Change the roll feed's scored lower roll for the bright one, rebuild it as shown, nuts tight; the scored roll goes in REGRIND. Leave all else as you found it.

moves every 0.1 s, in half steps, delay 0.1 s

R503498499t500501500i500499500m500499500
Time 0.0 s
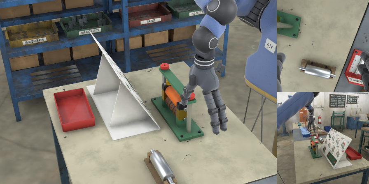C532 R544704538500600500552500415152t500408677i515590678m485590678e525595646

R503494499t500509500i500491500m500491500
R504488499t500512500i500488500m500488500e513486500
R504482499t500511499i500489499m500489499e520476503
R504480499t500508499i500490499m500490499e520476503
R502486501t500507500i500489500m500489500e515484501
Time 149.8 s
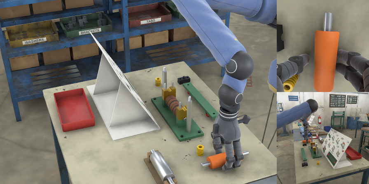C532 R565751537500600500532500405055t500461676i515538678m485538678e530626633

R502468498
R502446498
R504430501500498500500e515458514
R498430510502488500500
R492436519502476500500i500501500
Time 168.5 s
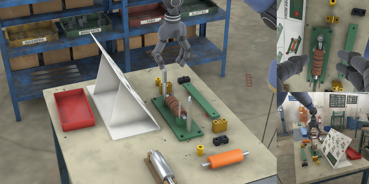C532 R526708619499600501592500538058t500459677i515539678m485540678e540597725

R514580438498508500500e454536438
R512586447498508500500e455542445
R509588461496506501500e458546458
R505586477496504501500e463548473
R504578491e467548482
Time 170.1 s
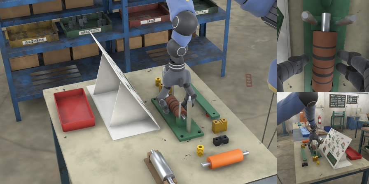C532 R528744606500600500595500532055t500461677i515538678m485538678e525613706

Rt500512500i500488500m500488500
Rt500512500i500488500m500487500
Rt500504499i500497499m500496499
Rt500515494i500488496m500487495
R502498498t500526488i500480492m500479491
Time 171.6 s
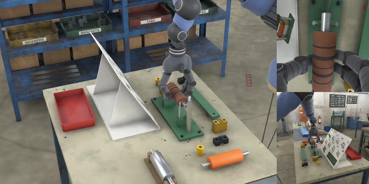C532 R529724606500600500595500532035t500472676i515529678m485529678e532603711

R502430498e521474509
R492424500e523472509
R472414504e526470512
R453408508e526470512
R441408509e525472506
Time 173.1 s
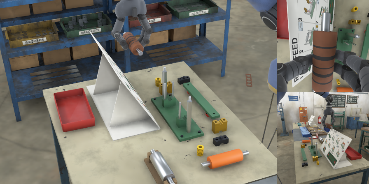C532 R482675613500600500595500532035t500472676i515529678m485529678e548583703

R398490516e478514442
R398488516e478520436
R400490516e475526429
R402490517e467536427
R408498516e456550431
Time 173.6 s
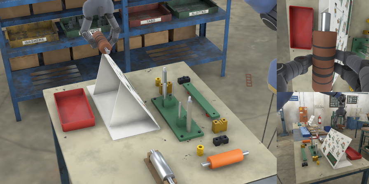C532 R453675618500600500595500532035t500472676i515529678m485529678e541588687

R421514515e452560442
R431536513e453566453
R438556511502502502500e455570461
R449572507e455570473
R462584506e458568488
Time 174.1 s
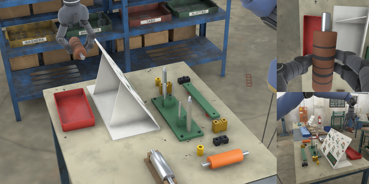C532 R431689622500600500595500531035t500472676i515529678m485529678e530604677

R472592504e463564502
R478594505e463566508
R483594504
R485594503
R485590501
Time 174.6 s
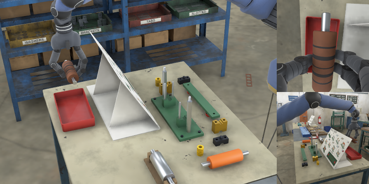C532 R423718623500600501595500531035t500472676i515529678m485529678e521620680

R487584501
R491566502
R498540502
R502514500
hold
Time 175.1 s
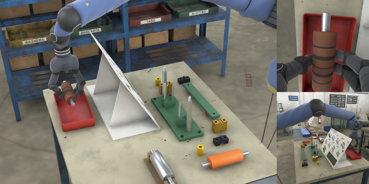C532 R420736623500600501595500531035t500472676i515529678m485529678e516630682

R504488499
hold
hold
R506496499500502500500
R509506498500504500500
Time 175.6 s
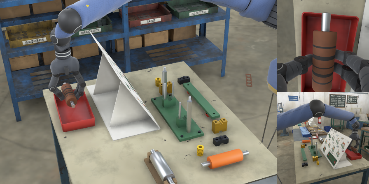C532 R421737623499600500595501530035t500472676i515529678m485529678e516630682

R511522496
R509532496500502500500
R507534497e484550500
R504526499e484548498
R503516503e491532496
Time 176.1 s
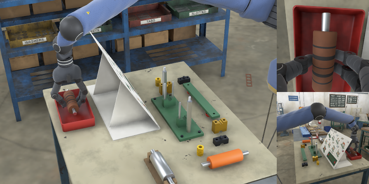C532 R422747622499600500596500529035t500472676i515529678m485529678e513638685

R504502499e494518488
R504492499e497512487
Re497512485
hold
hold
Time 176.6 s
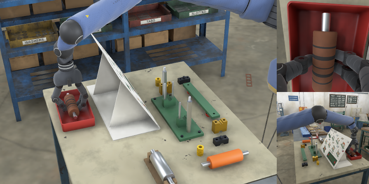C532 R422750622499600500596500529035t500472676i515529678m485529678e513639685

R504502499t500523491i500481494m500481494
Rt500508498i500493499m500493499
R504500501t500499500i500501500m500501500
Rt500498500i500502500m500502500
Rt500497500i500503500m500503500
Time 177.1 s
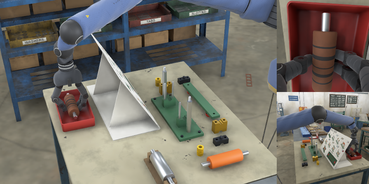C532 R422750622499600500596500529039t500470676i515531678m485531678e513640685

Rt500496500i500504500m500504500
Rt500495500i500505500m500506500
Rt500494501i500506500
Rt500494501m500505500
Rt500493501
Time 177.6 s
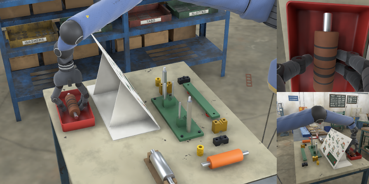C532 R422750622499600500596501529047t500466676i515536678m485536678e513640685

Ri500503500
Rt500493501m500502500
Rt500492501
Rt500491501
hold
R502498500t500487500i500506500m500506500
R502486500t500485500i500508500m500507500
R500468498t500484500i500509500m500508500
R503444497t500485501
R507426489i500503501m500502501
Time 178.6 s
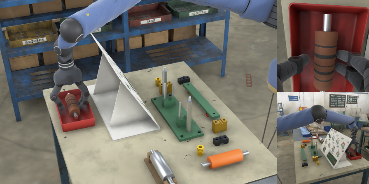C532 R422744622499600500596501529066t500454676i515543678m485542678e514637685

R514428464t500494501i500498500m500498500
R527444436t500505500i500496500m500497500e511480441
R533466415t500509500e510488430
R539480402t500509500
R537490398m500499500
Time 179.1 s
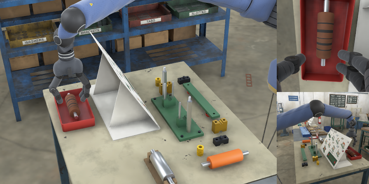C532 R429731604499600500596501529062t500456677i515540678m485540678e517630672

R537492398
R539492398
R541492399
R543492401
R545492401
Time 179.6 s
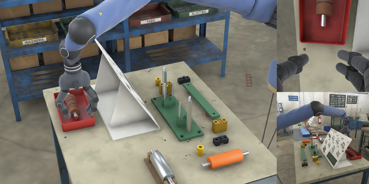C532 R439730576499600501596500529059t500458677i515540678m485540678e520631653

R551494403
R558496406
R563494410e524500438
R570494415500498500500e531484445
R579494423e527484455
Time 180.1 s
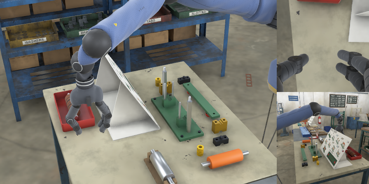C532 R455730551499600501596500529059t500458677i515540678m485540678e527629636

R584496429500498500500
R588496438
R594498445
R601498453498498500500
R604498458
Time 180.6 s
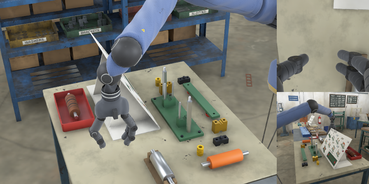C532 R480730534499600501595501531059t500458677i515540678m485540678e530625633

R603498462e513482489
R603500462e523472481
R599502463500498498500e519484480
R589506467e509502479
R561510477e504510484
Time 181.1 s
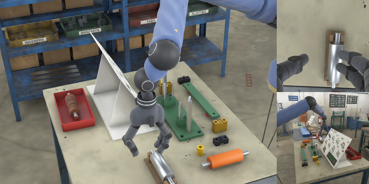C532 R504731525499600501595501532059t500458677i515540678m485540678e535620630

R534512487
R515508495
hold
R504498501
hold
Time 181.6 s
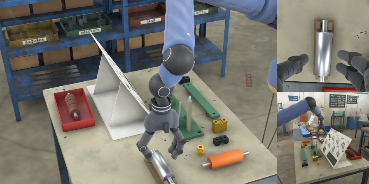C532 R511733523499600501595500532059t500458677i515540678m485540678e535621629

R502498498
R503506497
R505516497500498502500
R504530499
R502540498
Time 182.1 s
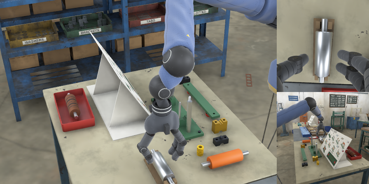C532 R511736523499600500595501532059t500458677i515540678m485540678e534623629

R502544498
R502540500
R502528500
R504514499
R504504499
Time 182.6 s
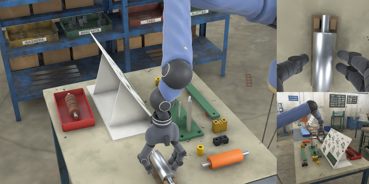C532 R511747523499600500595501532059t500458677i515540678m485540678e531629628

hold
R502498500
hold
Rt500505500i500496500m500496500
Rt500513500i500488500m500488500
Rt500513500i500488500m500488500
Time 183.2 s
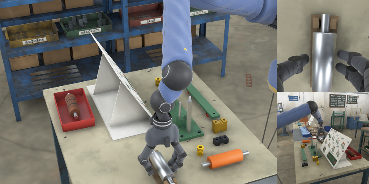C532 R511747523499600500595501532044t500466677i515533678m485533678e531629628

Rt500513500i500488500m500488500
Rt500502499i500497500m500497500
Rt500512495i500493497m500492497
Rt500523490i500484494m500484494
Rt500532487i500478492m500477492
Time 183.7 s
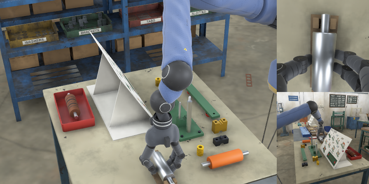C532 R511747523499600500595501532035t500471676i515529677m485529678e531629628

Rt500530487
R504482499t500530487i500477492m500477492
R504466499t500530488
R504442499
R505424505e516462504
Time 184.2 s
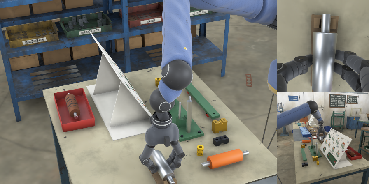C532 R511741523499600500595501533035t500472676i515529677m485529678e532626629

R509412525e510456521
R512420546e501458543
R516432567e492460564
R520440582e488462579
R523440589e489464586
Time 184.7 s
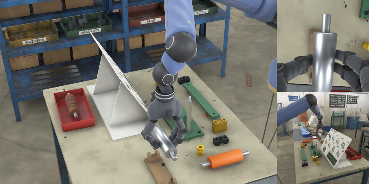C532 R514726537498600500595502532035t500472676i515529677m485529678e531614645

R525440590e506448583
R525440590e519436580
R525438590e516446584
R523440589e507464586
R523444591e507472588
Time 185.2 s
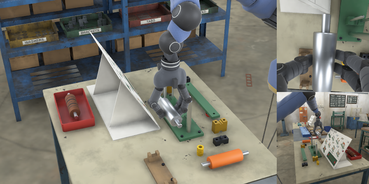C532 R520711565498600500595502532035t500472676i515529677m485529678e533600671

R521446589e509476586
R522450583e511480580
R521462572e509486570
R518476564e505494561
R518486574e505500571
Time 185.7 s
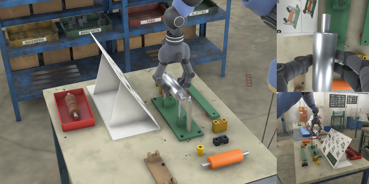C532 R525704586498600500595501532035t500472676i515529677m485529678e535595693

R521494587e504506583
R522508585e500514580
R519524572e494524564
R514548546e483532537
R509560525e478536516
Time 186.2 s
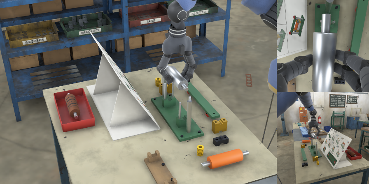C532 R529714605499600500595501532035t500472676i515529678m485529678e534600712

R505550507e481530502
R504526501e488520499
R506504501e494508501
Re499502506
hold
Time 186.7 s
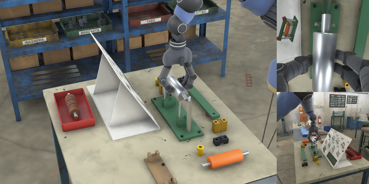C532 R529721606499600501595501532035t500472676i515529678m485529678e531605712

hold
hold
hold
R500500498
R500512498498500500500
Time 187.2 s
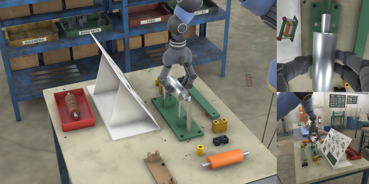C532 R528722606499600501595501532035t500472676i515529678m485529678e531605712

R500530498e485524501
R502542498e481528494
R502548498e479532491
R502544498e481530492
R504532501e489522495
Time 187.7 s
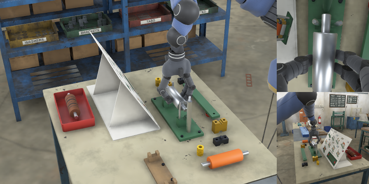C532 R528736605500600500595500532035t500472676i515529678m485529678e526613709

R504518501e492516498
R504506499e494512501
R502500498e496508501
R502498498e498506500
Re498504500
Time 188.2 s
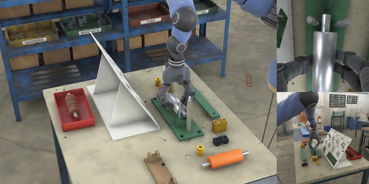C532 R528741606499600499595501532034t500472676i515529678m485529678e524615709

hold
hold
R505498497
R505504497
R503508497
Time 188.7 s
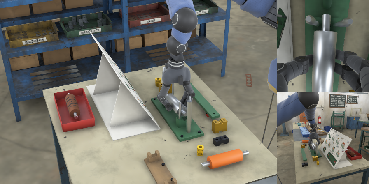C532 R528742606499600499595501532033t500473676i515529678m485528677e524616709

R502510498e495510493
R502508498e497508495
Re498506500
hold
hold
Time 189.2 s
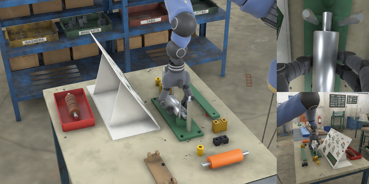C532 R528745606499600500595501532028t500477675i515528677m485526677e523617707

hold
hold
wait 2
R504496501t500512495i500488497m500489497
Rt500501500i500499500m500499500
Rt500499500i500502500m500501500
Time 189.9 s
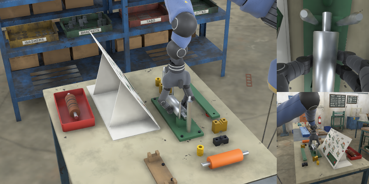C532 R528746606499600500595501532032t500474676i515529678m485528678e523618707

R502488498t500498500i500503500m500502500
Rt500498499i500503499m500502499
Rt500492499i500507500m500506499
Rt500488500i500510500m500509499
Rt500488501i500507501m500509500
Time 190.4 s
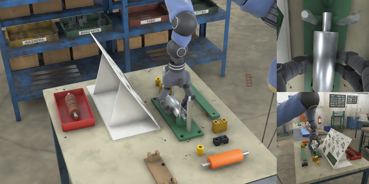C532 R528745606499600500595501532048t500466676i515537678m485535678e523617707

Rt500494501i500502500m500503500
Rt500499500i500499500
Rt500501500i500498500
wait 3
R502484498t500495500i500505500m500504500
R502466498e510482508
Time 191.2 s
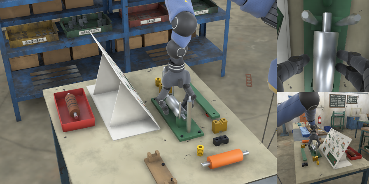C532 R528743606499600500595501532060t500458676i515540678m485540678e523617708

R504438501e519468515
R509416498e525460516
R521408488500504500500e527456506
R538410476502506500500e526456492
R555416465502508500500e526456477
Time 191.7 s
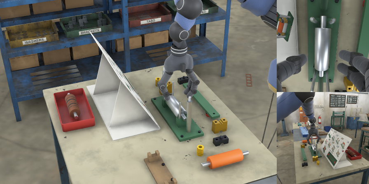C532 R532723603499600499595501530065t500456676i515543678m485543678e531605709

R567424458502508500500e524456468
R571432457500508498500e522458464
R571442457500508498500
R560460460
R553484467500504498500
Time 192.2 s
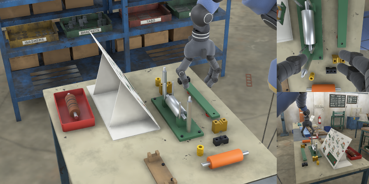C532 R550707592498600500597502523065t500456676i515543678m485543678e537594699

R553518467500506498500
R557550464500506500500e484518443
R555572465500506500500e477530437
R550586470500508498500e469542438
R540588476498508498500e468548442
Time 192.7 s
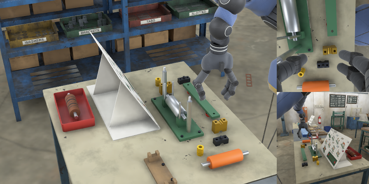C532 R564721583499600501599501517065t500456676i515543678m485543678e533598682

R531582480498506500500e470548450
R521562488498504500500e477540466
R512538494498504500500
R504516499
hold
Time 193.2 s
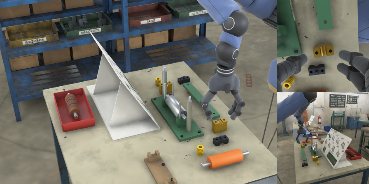C532 R569736581499600501599501513065t500456676i515543678m485543678e529606673

hold
hold
R502498498
hold
R502500498
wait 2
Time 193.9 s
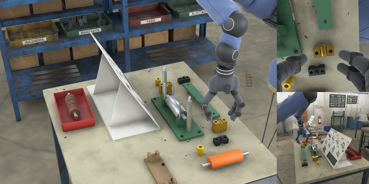C532 R569737580499600500599501513065t500456676i515543678m485543678e529607673

hold
R504508501
R504520501
R504536501
R502544498
R502536498
